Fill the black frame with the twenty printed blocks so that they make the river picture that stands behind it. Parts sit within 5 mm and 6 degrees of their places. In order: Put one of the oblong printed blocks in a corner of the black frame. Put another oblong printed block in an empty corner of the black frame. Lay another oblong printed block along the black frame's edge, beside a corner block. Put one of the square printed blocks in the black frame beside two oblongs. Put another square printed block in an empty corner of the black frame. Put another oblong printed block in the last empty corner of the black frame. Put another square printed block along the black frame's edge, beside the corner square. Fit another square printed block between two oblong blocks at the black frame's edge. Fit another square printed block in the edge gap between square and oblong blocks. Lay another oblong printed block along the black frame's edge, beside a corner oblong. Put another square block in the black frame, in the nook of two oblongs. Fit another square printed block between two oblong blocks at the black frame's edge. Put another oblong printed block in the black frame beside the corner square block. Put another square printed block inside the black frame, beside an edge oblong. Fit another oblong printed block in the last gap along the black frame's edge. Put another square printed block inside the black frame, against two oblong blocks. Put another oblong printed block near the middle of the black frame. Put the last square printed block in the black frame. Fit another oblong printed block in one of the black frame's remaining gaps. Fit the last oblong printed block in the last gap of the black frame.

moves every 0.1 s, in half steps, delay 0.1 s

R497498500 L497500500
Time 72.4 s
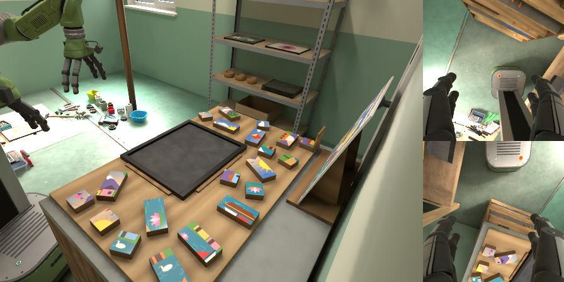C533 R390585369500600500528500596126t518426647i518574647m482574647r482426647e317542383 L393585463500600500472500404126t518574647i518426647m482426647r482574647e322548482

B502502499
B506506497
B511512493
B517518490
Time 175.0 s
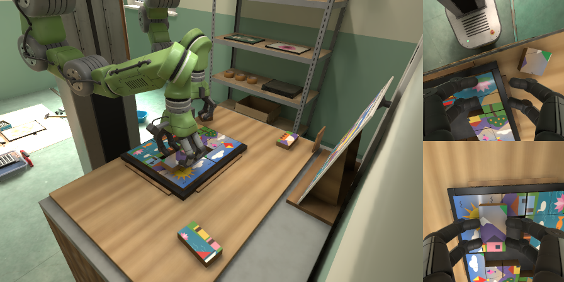C533 R485604386499600500412500548038t518473630i518526630m482526630r482473630e419562420 L492607446500600500585500552048t518532630i518468630m482468630r482532630e456570510

R530498549501394499500e513496510 L520500547500512500500
R527498549501394499500e511496512 L519500546500512500500
R524498551500394500500e510498513 L519500546501512499500
R522500554500396500500e505498514 L519500546501510499500
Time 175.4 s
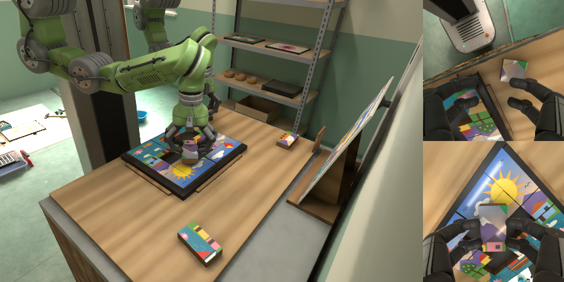C533 R491604395499600500401499485038t518473630i518526630m482526630r482473630e421561421 L496607454500600499589501545048t518532630i518468630m482468630r482532630e453571513

R517502556501398499500 L519504546500510500500
R512506547501416499500 L515508536500510500500e486500511
R508506534501440499500e503512509 L511510526e491494505
R502504517500468500500 L504508516501504499500
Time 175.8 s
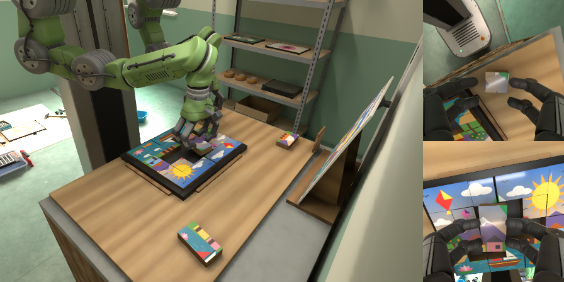C533 R494605405500600500431499428038t518473630i518526630m482526630r482473630e422560424 L500608463500600499592501539048t518532630i518468630m482468630r482532630e450572515

L500504506
hold
R497500500501502499500
hold
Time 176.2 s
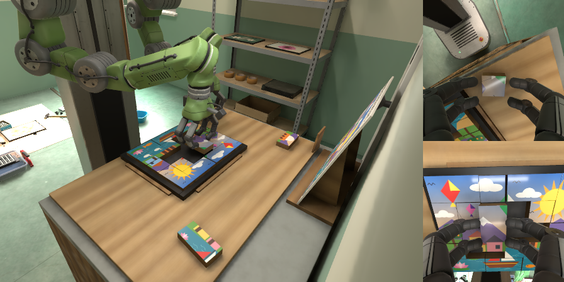C533 R495606407500600500438500422038t518473630i518526630m482526630r482473630e422562425 L500609464500600500593500538048t518532630i518468630m482468630r482532630e449572516

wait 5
R497498500
hold
hold
hold
R497500500500498500500 L500504500
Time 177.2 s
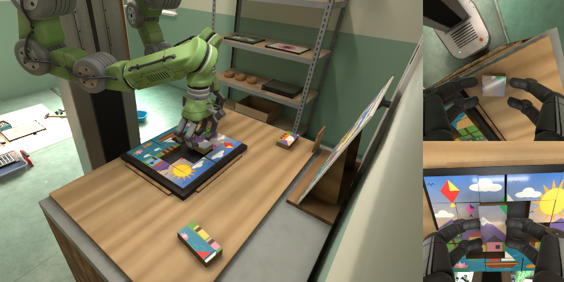C533 R495606406500600500438500422038t518473630i518526630m482526630r482473630e422562425 L500609464500600500593500538048t518532630i518468630m482468630r482532630e449572516

R497502500 L501508499
R497512500 L501510499
R497520500 L499512499
R500520500 L497512500
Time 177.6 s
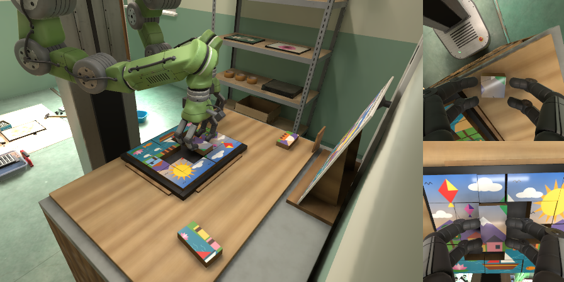C533 R494608406500600500438500421038t518473630i518526630m482526630r482473630e422562425 L501611463500600500593500538048t518532630i518468630m482468630r482532630e449573516

R501516501 L499510501
R501508501 L499506501
L500502500500500500500
L497500500
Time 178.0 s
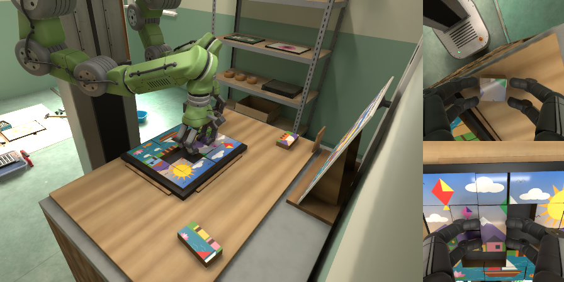C533 R495611406500600500438500421038t518473630i518526630m482526630r482473630e422564425 L501613463500600500593500538048t518532630i518468630m482468630r482532630e449574516

hold
R499500501t500504498i500494498m500494498r500506498 Lt500498500i500503500m500503500r500497500
Rt500501499i500498499m500498499r500502499 Lt500496500i500505500m500505500r500495500
Rt500499500i500501500m500501500r500499500
Rt500498500 Lt500494500i500504500m500505500r500495500
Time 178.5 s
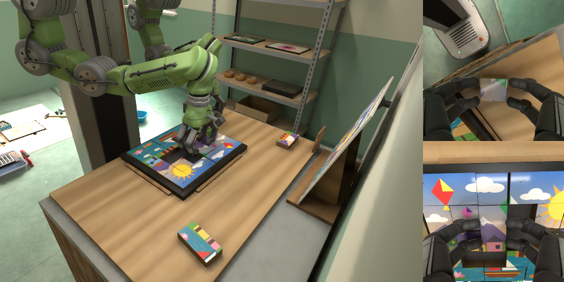C533 R495611406500600500438500421038t518473630i518526630m482526630r482473630e422564425 L500613463500600500593500538044t518530630i518470630m482470630r482530630e449574516

Rt500497500i500503500m500503500r500497500 Li500504500m500505500r500495500
Rt500496500i500505500m500505500r500495500 Lt500501500i500501500m500501500r500499500
Lt500499499i500504499m500504499r500497499
Lt500498498i500505498m500505498r500496498
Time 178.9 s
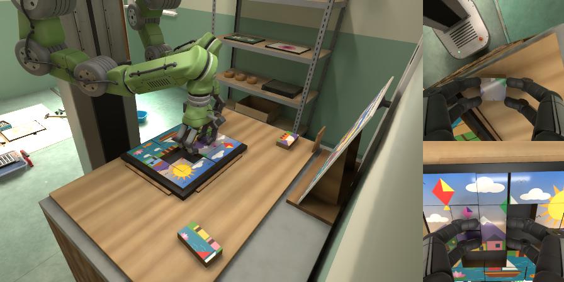C533 R495611406500600500438500421043t518470630i518529630m482529630r482471630e422564425 L500613463500600500593500538038t518527631i518473630m482473631r482526631e449574516

R499496501 L499498501t500498499
R499490501 L499480501
R499482496 L501460496t500497499
R498482480 L510456473500508500500i500505498m500506498r500494498
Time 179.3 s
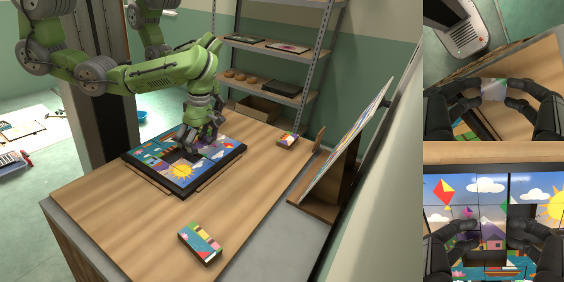C533 R495609406500600500438500421048t518468630i518532630m482532630r482468630e422563425 L501610463500600500593500538038t518527630i518474630m482474630r482527630e450571515

R499486459500502500500 L521464444500516500500t500496499i500506498r500493498
R504494429500504500500 L534480403500528500500i500507497m500507497r500492497
R506498403500506500500 L542492374500536500500t500495498m500508497
R505500390500506500500 L538498364500542500500
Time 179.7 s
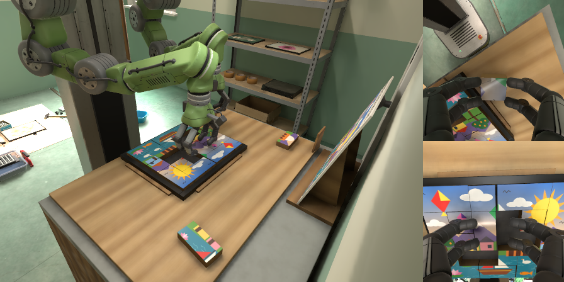C533 R495607399500600500437500422048t518468630i518532630m482532630r482468630e424562422 L505605453500600500596500528038t518527630i518473630m482474630r482527630e458568507

R505500387499506499500 L528498368499544499500e557484404
R502498390499506499500 L512498380497544497500e543474415
R501496391497506500500 L501496391496542499500e531476423
R502496393497506500500 L488498401496542499500
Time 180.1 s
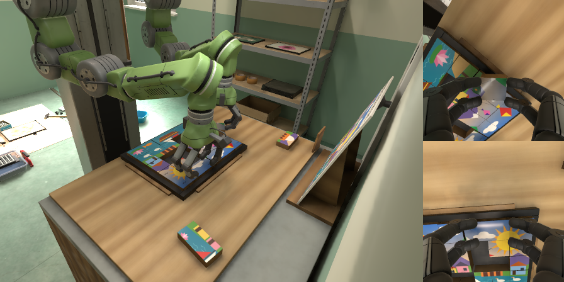C533 R497607372500600501434501425048t518468630i518532630m482532630r482468630e432558409 L511605423499600502600501494038t518527630i518473630m482474630r482527630e472563483

R505498390 L479498409497544500500
R506498388499504499500 L466500419499544499500
R505498390499506499500 L455500427497544500500
R505498393499506499500 L442502439497542500500
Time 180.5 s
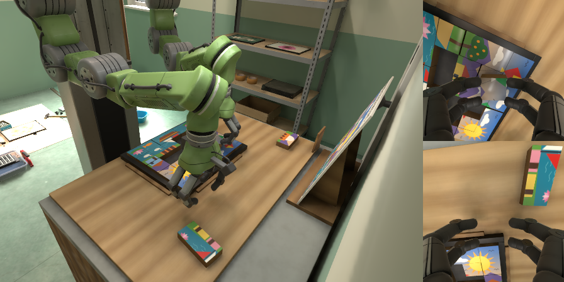C533 R498608349499600501431500428048t518468630i518532630m482532630r482468630e439553395 L506605405500600501593501464038t518527630i518473630m482474630r482527630e474561470

R503500397497506497500 L435500449497540500500
R503506414 L438504465497534500500
R503508439497504500500 L452504479497524500500
R503506472497502500500 L472504494500514500500
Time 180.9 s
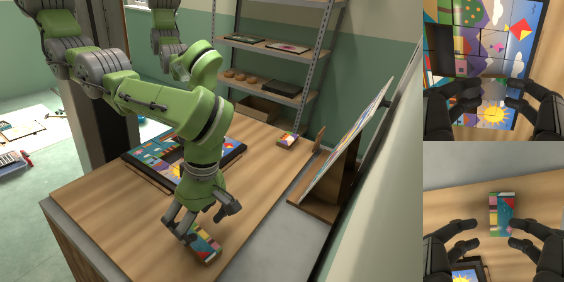C533 R499609329500600501429501430048t518468630i518532630m482532630r482468630e445546382 L494606395500600500581500441038t518527630i518473630m482474630r482527630e470562466

R503500494
L500498503499500501500
L501498504
hold
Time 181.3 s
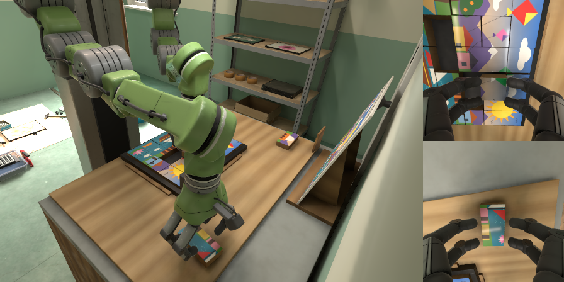C533 R500609327500600500428500431048t518468630i518532630m482532630r482468630e445546382 L492606394500600500578500438038t518527630i518473630m482474630r482527630e469562465

hold
hold
hold
R500498506
hold
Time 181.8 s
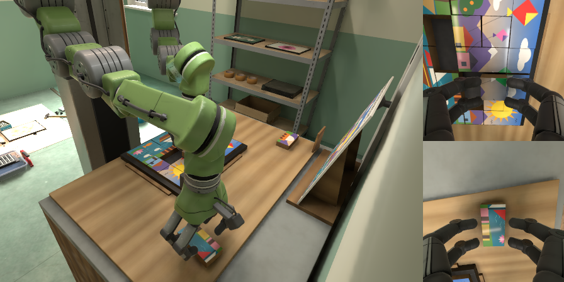C533 R500609327500600500428500431048t518468630i518532630m482532630r482468630e445546382 L492606394500600500579500438038t518527630i518473630m482474630r482527630e470562466

hold
hold
R499502501
R499506501 L499500501
R497508503 L499504501
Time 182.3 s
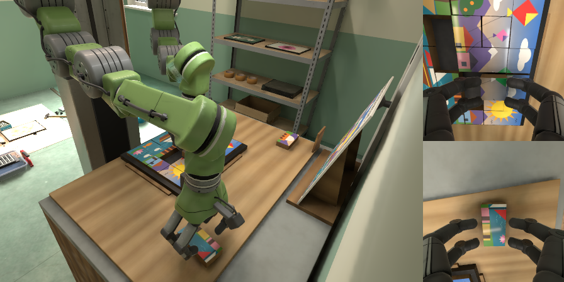C533 R500610327500600500428500431048t518468630i518532630m482532630r482468630e445546382 L492606394500600500579500438038t518527630i518473630m482474630r482527630e470562466

R499510504 L500508503
R499510504 L500514503
R500510503 L500516503
L501514501
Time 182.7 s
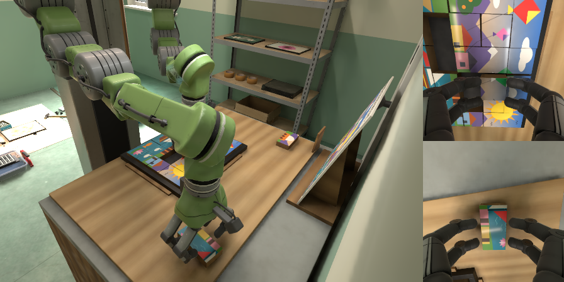C533 R500612327500600500428500431048t518468630i518532630m482532630r482468630e445547382 L492608394500600500579500438038t518527630i518473630m482474630r482527630e469563466

L501508501
L501504501
hold
hold
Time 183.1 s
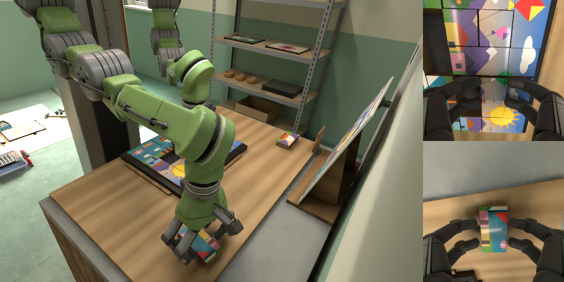C533 R500613327500600500428500431048t518468630i518532630m482532630r482468630e445547382 L492610393499600500579500438038t518527630i518473630m482474630r482526630e470564466

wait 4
L500498506
hold
hold
R499498504
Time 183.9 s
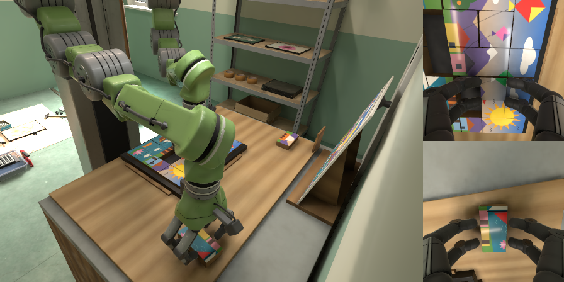C533 R500613327500600500428500431048t518468630i518532630m482532630r482468630e445547382 L492610394500600500579500438038t518527630i518473630m482474630r482527630e470564466

Rt500502500i500498500m500498500r500503500 Lt500496499i500506499m500506498r500494498
Rt500505500i500495500m500495500r500505500 Lt500499499i500502499m500502499r500498499
Lt500501500i500499500m500499500r500501500
Rt500506500i500496500m500495500r500505500 Lt500502500i500498500
Ri500496500m500495500r500504500 Lt500503500i500497500m500497500r500503500
Rt500499500i500499500m500499500r500501500 Lt500504500i500496500m500495500r500505500
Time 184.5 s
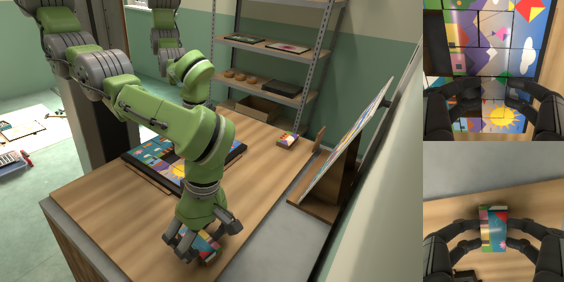C533 R500613327500600500428500431038t518473631i518527630m482527630r482473630e445547382 L492610394500600500579500438040t518529630i518472630m482473630r482527630e470564466

Rt500501499i500496499m500496499r500503499 Li500496500
Rt500502498i500495498m500495498r500504498
R497496503 L503498503
R499478504 L517488509
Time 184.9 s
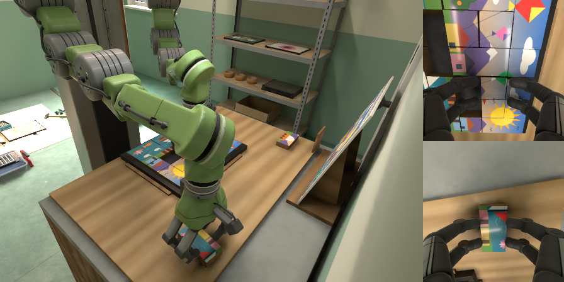C533 R500613327500600500428500431038t518473630i518527630m482526630r482473630e445547382 L492610394500600500579500438048t518532630i518468630m482468630r482532630e470564466

R500458506500502500500t500503499i500494498m500494498r500506498 L534478518
R498452524499510499500t500504499r500507498 L560480531
R492462552500522500500i500493497m500493497r500508497 L583492540
R487480590500536500500t500505498i500492497m500492497 L595498544
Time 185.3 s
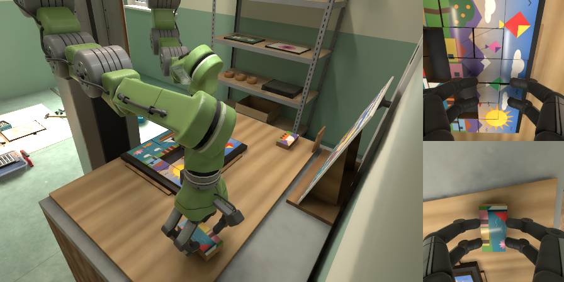C533 R499606330501600500425500434038t518473630i518527630m482526630r482473630e443547386 L502607398500600500579500438048t518532630i518468630m482468630r482532630e474563468

R483490618500550500500e484524541 L595498544e542508507
R479500637501558501500e459550584 L595498544e525506501
R477498638500560500500e476532550 L597498543e544502505
R476502640501558501500e481516543 L597498543e547500502
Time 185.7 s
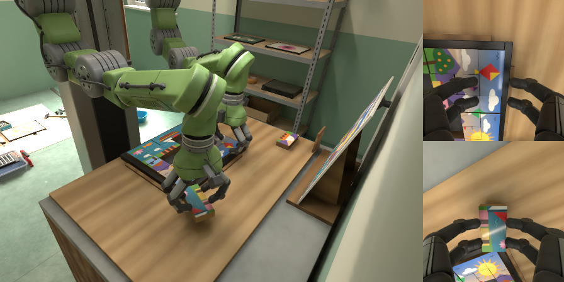C533 R496604353501600499407500464038t518473630i518527630m482526630r482473630e434557402 L521608406499600500579501438048t518532630i518468630m482468630r482532630e483564470

R479498637500558500500 L597496543500498497500
R477504638500560500500 L595500544
R477502638503560500500 L594498543
R479498637503558500500 L594498543
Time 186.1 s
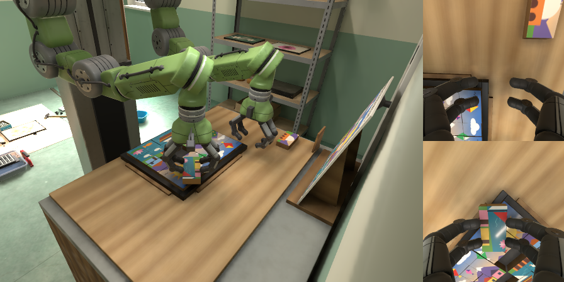C533 R492604380501600499400501505038t518473630i518527630m482526630r482473630e424562417 L542607415499600500579501439048t518532630i518468630m482468630r482532630e493563470

R479500637501558501500 L595498542
R480502635501560501500 L595500542
R479506631503558503500 L591502540
R482508609504546501500 L576508533
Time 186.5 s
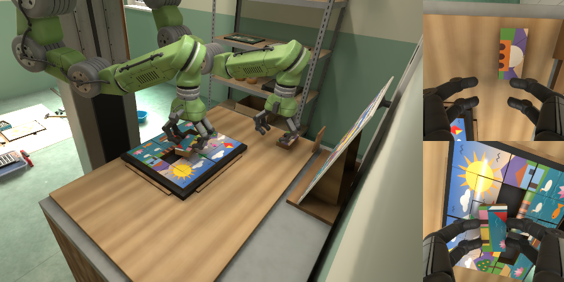C533 R488604408501600499411501545038t518473630i518527630m482526630r482473630e415567427 L562608424499600500579501439048t518532630i518468630m482468630r482532630e504559471

R486508580503534500500e481504518 L553510524
R491504542503520500500 L525506512
L506500503
R496500501
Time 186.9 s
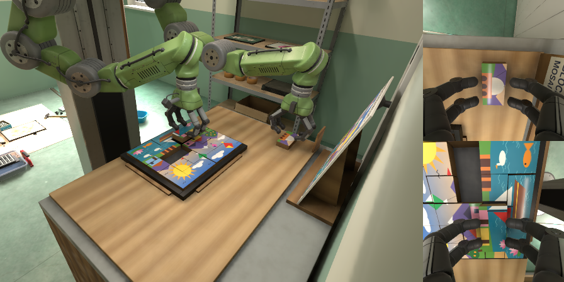C533 R486605421500600500422501562038t518473630i518527630m482526630r482473630e412568430 L572609428499600500579501439048t518532630i518468630m482468630r482532630e509557472

R497500500
hold
hold
L497498500
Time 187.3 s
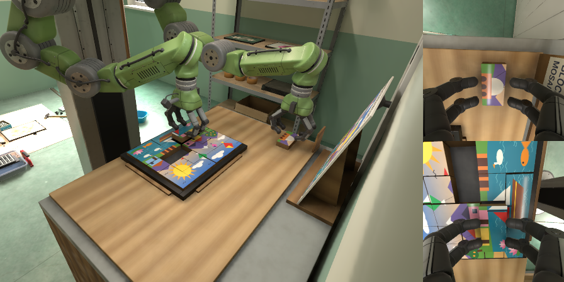C533 R485606421500600500422500562038t518473630i518527630m482526630r482473630e412568430 L571609428500600500579500439048t518532630i518468630m482468630r482532630e509558472

R497500500 L496498499
hold
L496498499
hold
hold
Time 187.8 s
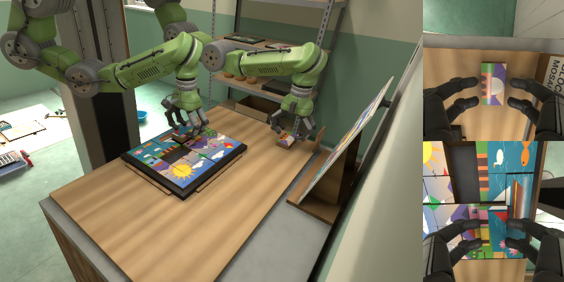C533 R485606421500600500422500562038t518473630i518527630m482526630r482473630e412568430 L571609427500600500579500439048t518532630i518468630m482468630r482532630e509558472

R497500500500498500500 L497502500
R496502499 L497506500
R496506499 L496510499
R497510500 L496510501
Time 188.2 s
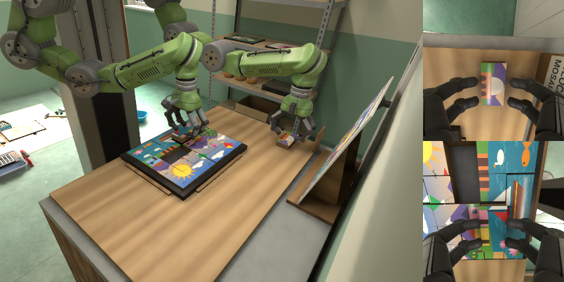C533 R485606421500600500421500562038t518473630i518527630m482526630r482473630e412568429 L571610427500600500579500439048t518532630i518468630m482468630r482532630e509558472

R497512500 L496512501
R499516501 L499510501
R499514501e499502501 L499506501
R499510501e497496500 Le503506497
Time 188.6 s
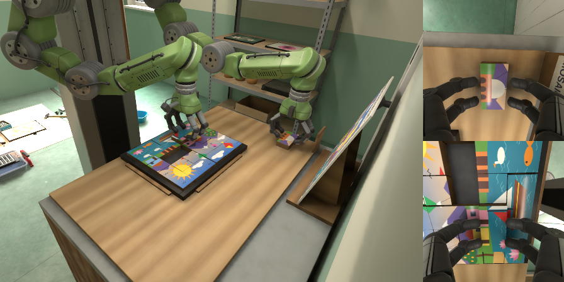C533 R485609421500600500421500562038t518473630i518527630m482526630r482473630e412570429 L571613427500600500579500439048t518532630i518468630m482468630r482532630e508559472

R499504501
hold
hold
L497498500
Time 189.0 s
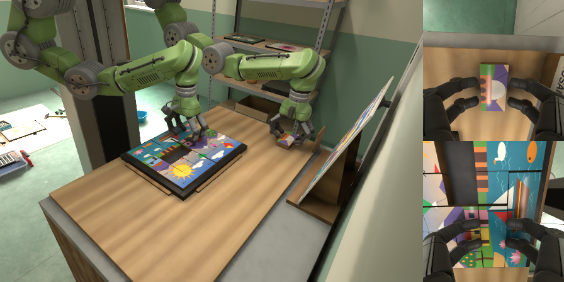C533 R485611421500600500421500562038t518473630i518527630m482526630r482473630e411569430 L571613427500600500579500439048t518532630i518468630m482468630r482532630e508560472

Rt500504499i500494498m500494498r500506498 Lt500498500i500503500m500503500r500497500
Rt500501499i500498499m500498499r500502499 Lt500495500i500505500m500505500r500495500
Rt500499500i500501500m500501500r500499500
Rt500498500 Lt500494500i500504500m500505500r500495500
Rt500497500i500503500m500503500r500497500 Li500504500m500505500r500495500
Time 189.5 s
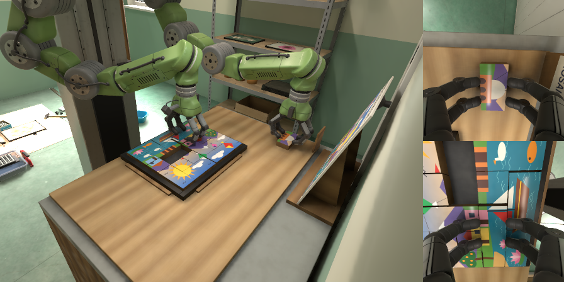C533 R485611421500600500421500562039t518472630i518527630m482527630r482473630e411569430 L571613427500600500579500439039t518527630i518472630m482473630r482527630e508560472

Rt500496500i500505500m500505500r500495500 Lt500501500i500501500m500502500r500499500
Lt500498498i500505498m500505498r500496498
hold
L499496501
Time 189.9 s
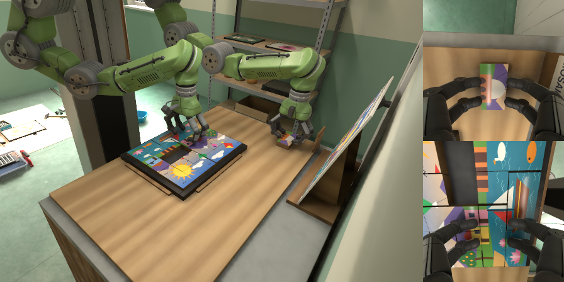C533 R485611421500600500421500562047t518468630i518531630m482531630r482469630e411569430 L571613427500600500579500439038t518527630i518473630m482474630r482527630e508560472

R499490501 L499478501t500497499r500495498
R497482497 L494458500i500506498m500506498r500494498
R492482483 L476454492t500496499i500507498m500507498r500493498
R487488463 L449464485t500495498m500508497r500492497
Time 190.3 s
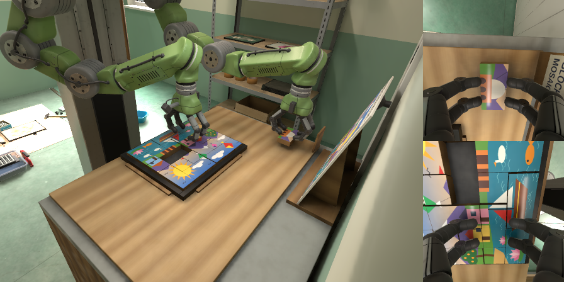C533 R485608420500600500421500562048t518468630i518532630m482532630r482468630e411568429 L570607427500600500579500439038t518527630i518474630m482474630r482527630e508558471

R476494434 L414480471
R468496409 L386490462
R465498395 L371500458
R465498395 L369500456i500508497
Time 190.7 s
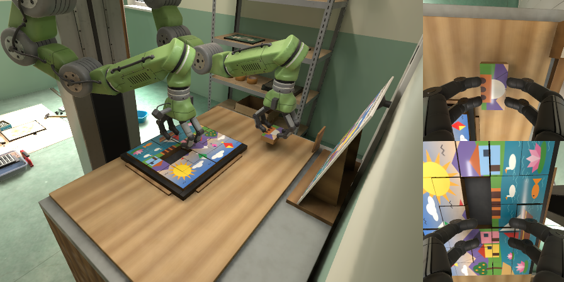C533 R481607406500600501421500562048t518468630i518532630m482532630r482468630e410567428 L552604421501600500579499439038t518527630i518474630m482474630r482527630e499561471

R467498396e506502477 L369500456
R467498396 L369500456
R467498396 L368500458
R467496396 L368500458
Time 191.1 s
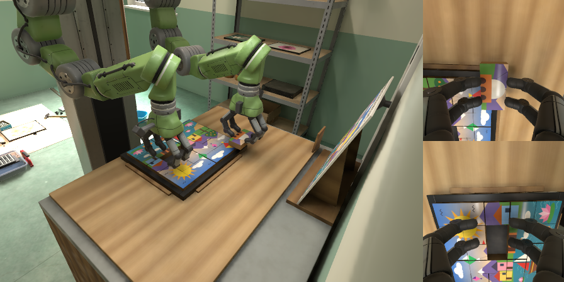C533 R474607384500600501421499562048t518468630i518532630m482532630r482468630e410566423 L526604412501600500579499439038t518527630i518474630m482474630r482527630e484563472

R467494396497500500500 L368500458
R468494398 L369500456
R468496398 L371502458
R470494399 L375504459500502503500
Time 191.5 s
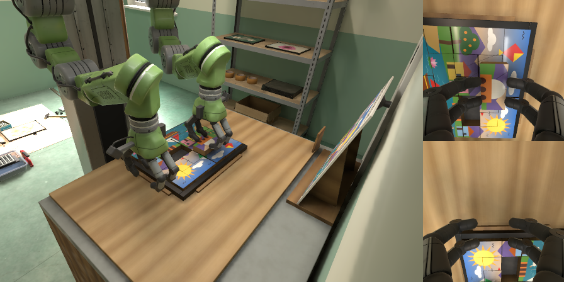C533 R467606363500600501421500562048t518468630i518532630m482532630r482468630e413564415 L500604403501600500579499439038t518527630i518474630m482474630r482527630e472563472

R475494416e515484455 L396506467
R483496442e511488468 L425506477
R491498473e506494483 L461504491499500501500
R497498494e503500494 L486502500
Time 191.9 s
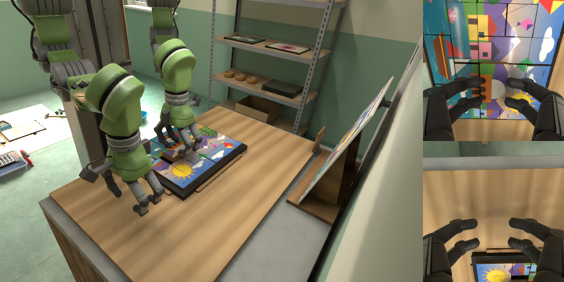C533 R463606346500600501421500562048t518468630i518532630m482532630r482468630e416561406 L480606396500600501579500438038t518527630i518474630m482474630r482527630e465562469

Re503500500
hold
hold
hold
